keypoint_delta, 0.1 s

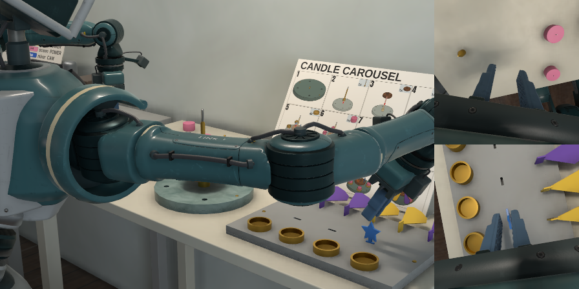R 269 433 1013, -36 87 35, 69 -1 73, 16. L -261 381 1489, 0 100 0, 30 0 -95, 34. Base. Camera 496, 0 29 96, 100 1 0

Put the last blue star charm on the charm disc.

R500518500500500500500500500 L500500500 B500500500
